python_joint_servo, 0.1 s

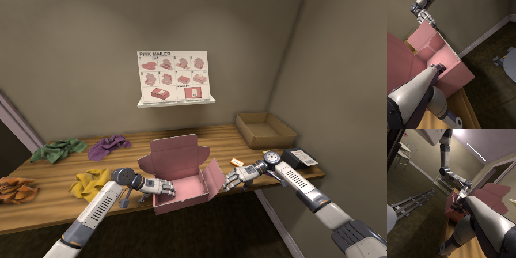R joints 21 48 -21 82 118 -89 -91, 449 -264 887, -6 50 -86, -10 86 50, 96, tips 15 -16 121, 21 95 125, 5 97 125, -12 95 122, -27 84 111. L joints 29 25 -33 90 68 -80 -59, 504 101 818, 2 -2 -100, -2 100 -2, 96, tips 15 36 107, 21 -130 107, 2 -129 109, -12 -131 104, -31 -125 84. Torso joints 729. Base. Camera 135 -16 1460, 82 -14 -55, -17 -98 0
right.servo_j([0.360, 0.845, -0.368, 1.425, 2.067, -1.558, -1.581])
right.gripper.move(0.096)
right.move_thumb(0.015, -0.016, 0.121)
right.move_index(0.021, 0.095, 0.125)
right.move_middle(0.005, 0.097, 0.125)
right.move_ring(-0.012, 0.095, 0.122)
right.move_little(-0.027, 0.084, 0.111)
left.servo_j([0.503, 0.439, -0.581, 1.564, 1.185, -1.394, -1.026])
left.gripper.move(0.096)
left.move_thumb(0.015, 0.036, 0.107)
left.move_index(0.021, -0.130, 0.107)
left.move_middle(0.002, -0.129, 0.109)
left.move_ring(-0.012, -0.131, 0.104)
left.move_little(-0.031, -0.125, 0.084)
torso.move(0.729)
base.move(0.000, 0.000, 0.000)

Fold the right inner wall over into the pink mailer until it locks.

right.servo_j([0.423, 0.780, -0.401, 1.409, 2.085, -1.538, -1.538])
right.gripper.move(0.078)
right.move_thumb(0.015, -0.005, 0.124)
right.move_index(0.021, 0.083, 0.125)
right.move_middle(0.004, 0.085, 0.125)
right.move_ring(-0.012, 0.084, 0.122)
right.move_little(-0.027, 0.079, 0.109)
left.servo_j([0.518, 0.430, -0.620, 1.541, 1.130, -1.415, -0.999])
left.move_thumb(0.015, 0.036, 0.106)
left.move_index(0.022, -0.130, 0.107)
left.move_middle(0.005, -0.108, 0.118)
left.move_little(-0.030, -0.125, 0.083)
